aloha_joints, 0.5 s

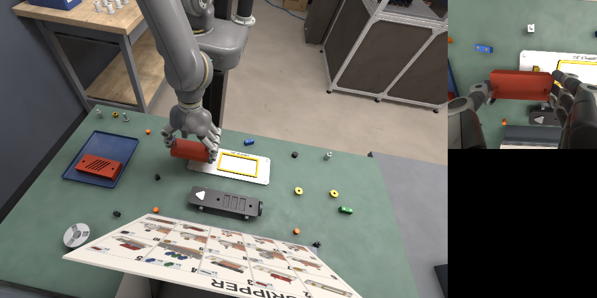R joints 23 35 45 138 -69 33 -30, 395 110 84, 1 -1 -100, -7 100 -1, 117, tips 0 -73 176, 30 66 178, 0 67 178, -30 66 178. Torso joints 864. Base. Camera 783 260 641, -59 -7 -80, -24 97 9
[0.401, 0.619, 0.777, 2.407, -1.203, 0.576, -0.520, 0.77, 0.000, -0.073, 0.176, 0.030, 0.066, 0.178, 0.000, 0.067, 0.178, -0.030, 0.066, 0.178, 0.864, 0.000, 0.000, 0.000]

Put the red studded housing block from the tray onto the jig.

[0.084, 0.699, 0.806, 2.287, -1.201, 0.663, -0.270, 0.67, 0.000, -0.055, 0.178, 0.030, 0.056, 0.179, 0.000, 0.056, 0.179, -0.030, 0.056, 0.179, 0.864, 0.000, 0.000, 0.000]
